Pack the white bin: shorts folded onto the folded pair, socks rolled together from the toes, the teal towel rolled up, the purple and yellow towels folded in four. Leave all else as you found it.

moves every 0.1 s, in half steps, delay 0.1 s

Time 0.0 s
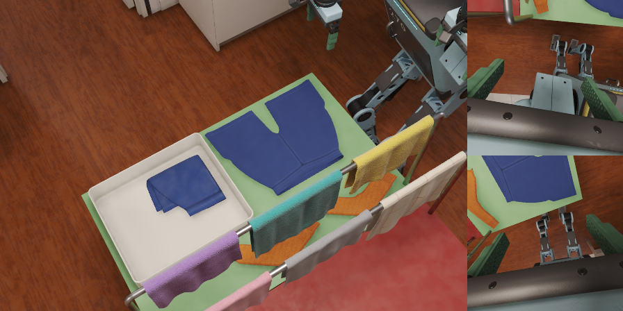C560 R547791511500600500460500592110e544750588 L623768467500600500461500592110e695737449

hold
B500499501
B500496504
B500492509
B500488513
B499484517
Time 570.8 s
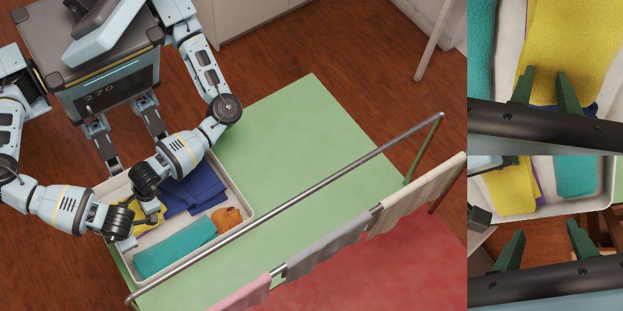C560 R407850382483597518549524416059e343782395 L413883414485598491450500586031e476831473

L498508499
L498508499
L500508500
L500506500
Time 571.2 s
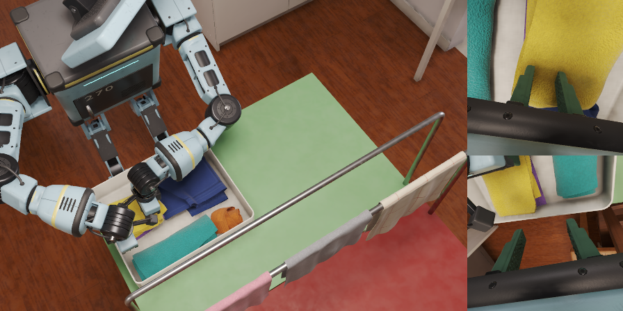C560 R407850382483597518549524416059e343782395 L413884414485599492450500586031e475831473

L500506500
L500506500
L500506500
L500508500
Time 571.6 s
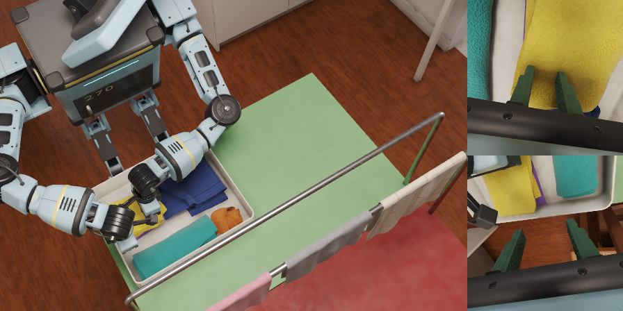C560 R407850382483597518549524416059e343782395 L413886414485599492450500586030e475832473

L500508500
L500506500
L500498500
hold
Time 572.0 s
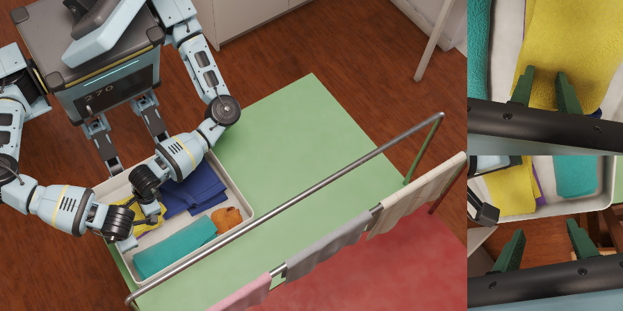C560 R407850382483597518549524416059e343782395 L413887414485599492450500586030e475833473

hold
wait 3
L502502501
L505502504497498501500
L506502505
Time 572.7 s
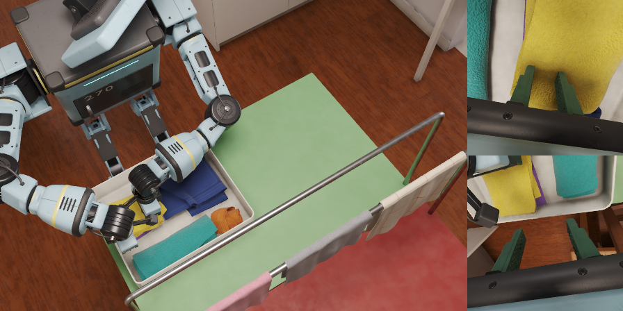C560 R407850382483597518549524416059e343782395 L413886414485599492450500586030e475832473

L509500504500500500500
L507500503
L508500506
L508502506
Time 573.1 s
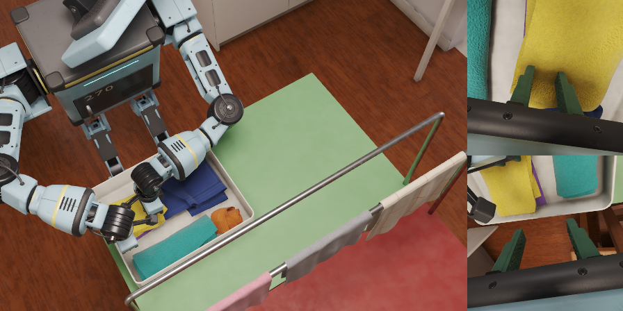C560 R407850382483597518549524416059e343782395 L414886415485598491449501586031e477833474

L509502504
hold
hold
hold
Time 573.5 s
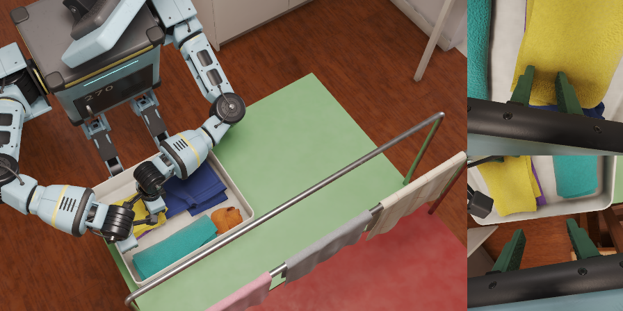C560 R407850382483597518549524416059e343782395 L416887416485598491449501586031e478833475

L504500502
L507500503
L509500504502500501500
L509500504
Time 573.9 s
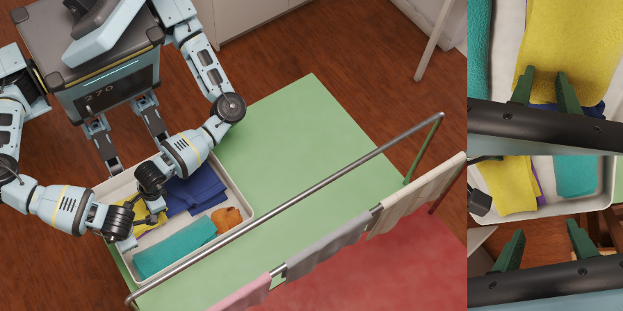C560 R407850382483597518549524416059e343782395 L417886416485598491449500586031e479833476

L509502504
L509500504
L507500503
L508500501
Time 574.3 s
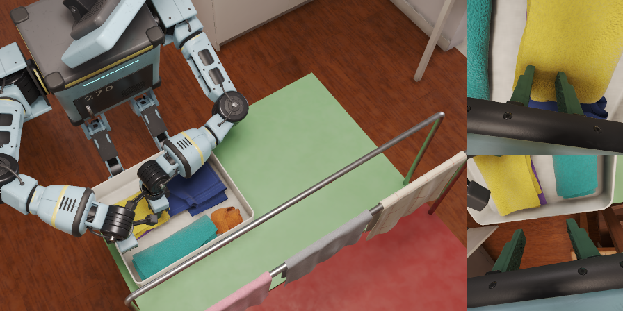C560 R407850382483597518549524416059e343782395 L418886417485598491449500586031e480833477

hold
hold
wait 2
L500486500
L502468501499500497506
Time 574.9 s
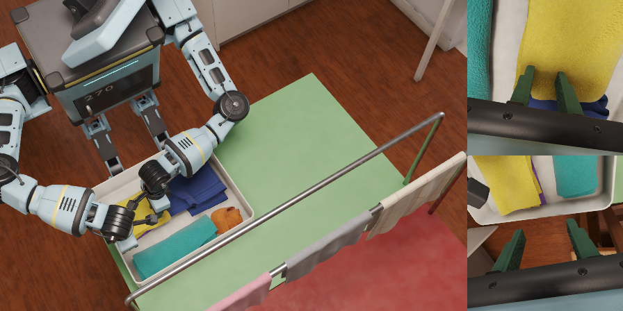C560 R407850382483597518549524416059e343782395 L419886417485598491449500586031e481833477

L503450503
L506438507502500496507
L512434512
L518434514503500499507
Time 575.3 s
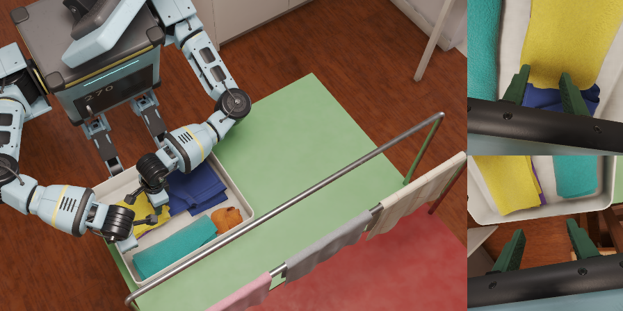C560 R407850382483597518549524416059e343782395 L420876418486599491449501586043e483828476

L521436516503500499500
L525438518502500496506e523462502
L530442520502500495500
L534444522504500495506
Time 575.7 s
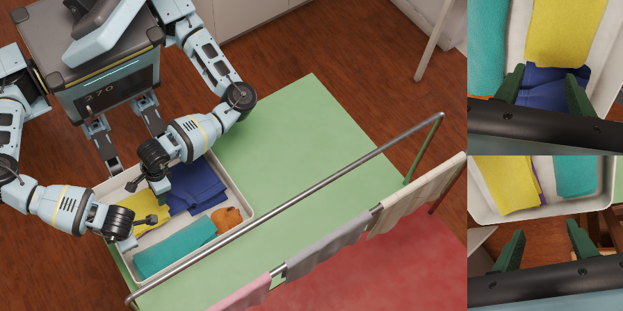C560 R407850382483597518549524416059e343782395 L425862422488599492449501586056e488821476

L540448523505500494500
L544452524505500494506
L548456526504500495500e537452521
L547460528504502495500e539446526
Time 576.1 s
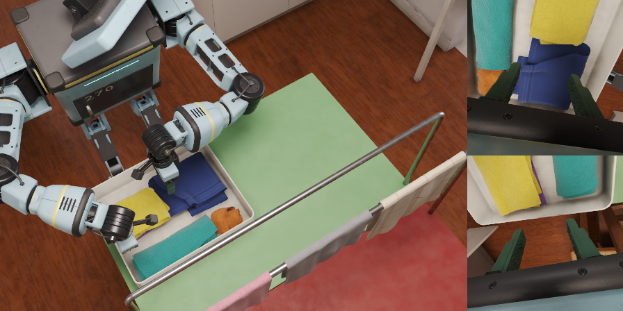C560 R407850382483597518549524416059e343782395 L433850427493600495449500586068e493814479

L540468523502500495500e528464521
L528480517
L514490508503500499500
L504494502502500501503
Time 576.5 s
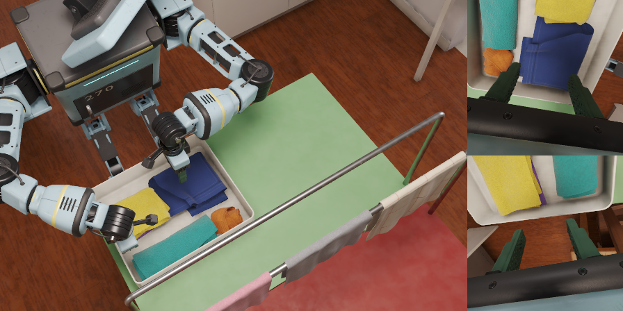C560 R407851382483597518549524416059e343782395 L442843432496600497449501586068e500806484

L500500500500500500500
hold
hold
hold
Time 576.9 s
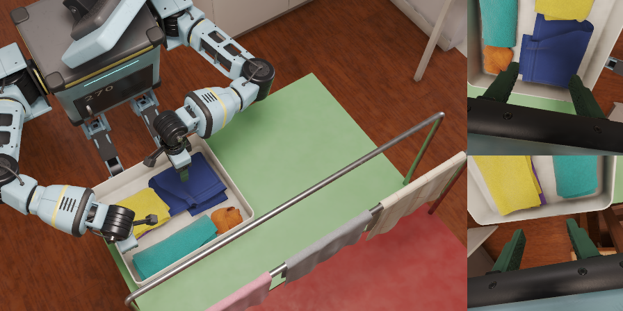C560 R407850382483597518549524416059e343782395 L442843432496600497449500586071e500806484

R493490510499500497505 L502492505e505488504
R488480523497500497514 L507484514500500500509e511478509
R481468537494500493500 L512474523e517476516
R474462548494500493508 L516472529500500500508e521472522
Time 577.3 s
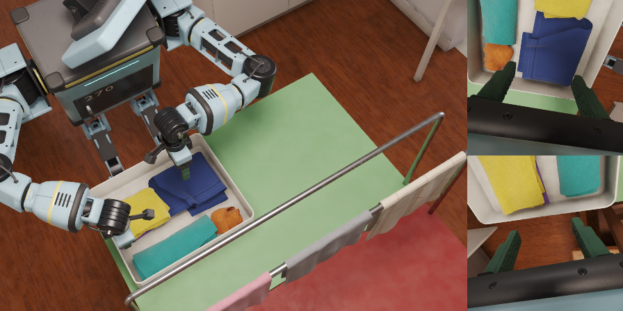C560 R405847386485598516550522416073e340780395 L443840434496600497449500586080e501803485

R473454549493502490500 L517466532e520470524
R473456551493502490509 L517466532502500501506e518476523
R473456549495500491500 L517466530e519470526
R473456549495500491508 L517466530500500500507e518460528
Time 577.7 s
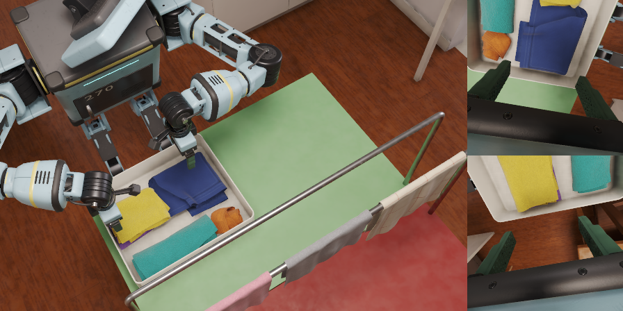C560 R399837397493599511550513415090e327773397 L447833441496600497449500586093e506798490

R473456549495500491500 L517466532e516466527
R473456549495500491508 L517466532500500500507e515478526
R473454549493502490500 L517466532e515482526
R474456548494502493504 L516468529502500501503
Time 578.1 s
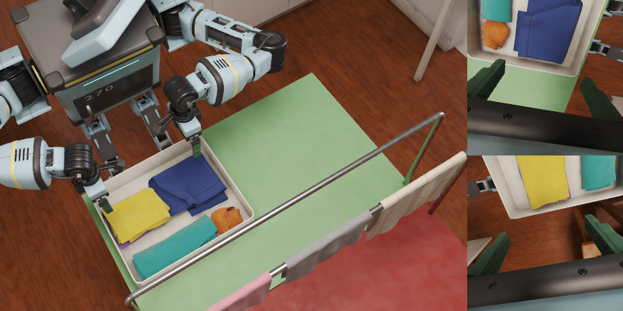C560 R393827408500600506551505414106e317768400 L451825448496600497449501586107e510791496

R478466538496500494500 L514474524
R486476527 L510480516e507478519
R493488515499500497500 L505490509
hold
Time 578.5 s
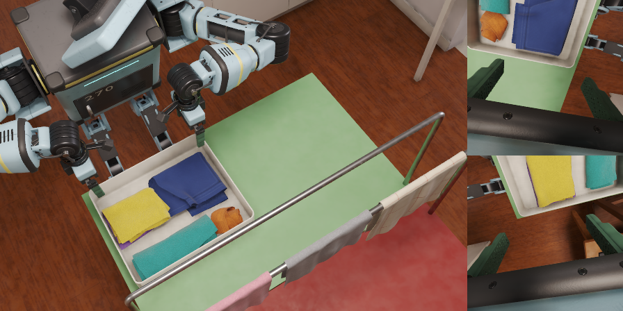C560 R389820415505600503550500414110e309765403 L453820453495600497449500586110e512787501

hold
hold
hold
hold
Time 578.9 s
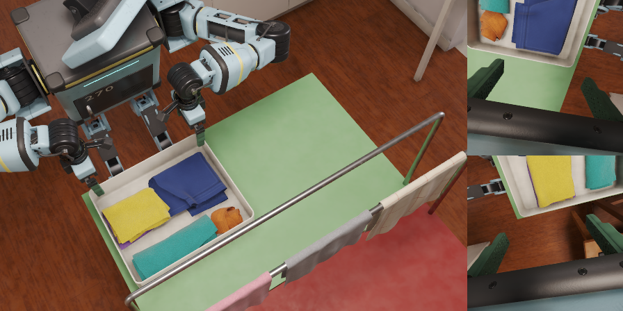C560 R389820415505600503550500414110e309764403 L453820453495600498449500586110e512786502

hold
hold
hold
hold
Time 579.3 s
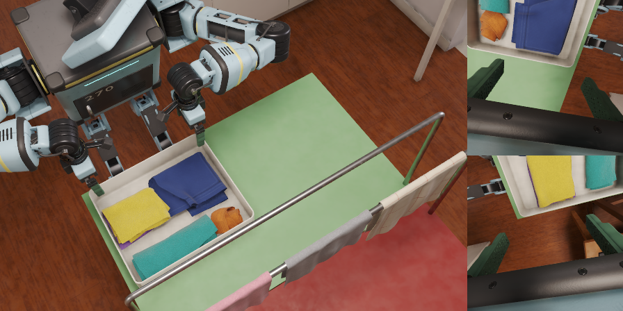C560 R389820415505600503550500414110e309765403 L453820453495600498449500586110e512786502

hold
hold
hold
hold
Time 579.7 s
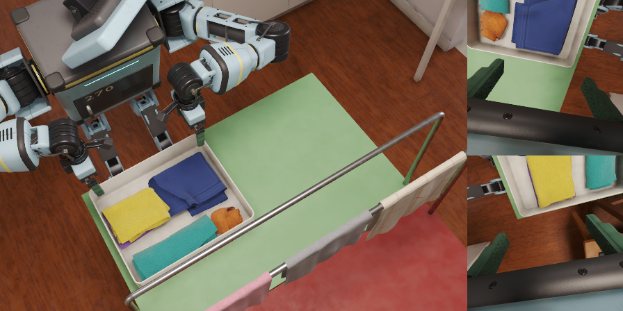C560 R389820415505600503550500414110e309765403 L453820453495600498449500586110e512786502

done
